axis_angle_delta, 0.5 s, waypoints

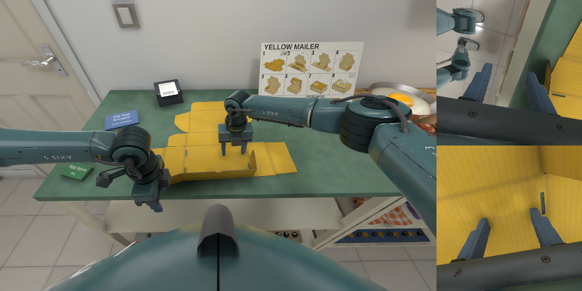R 537 -56 15, 0 0 -100, 8 -100 0, 60. L 329 160 63, -1 0 -100, 100 7 -1, 50. Base. Head 0 48. Camera 105 0 523, 67 0 -74, 0 -100 0

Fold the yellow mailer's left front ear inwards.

right position: 0.1 0.0 -1.6; rotation: -0.70 0.68 0.24 0.3; gripper: 6.0
left position: 5.2 0.2 -0.1; gripper: 8.0
base: 0.0 0.0 0.0
head: -0.1 -0.1
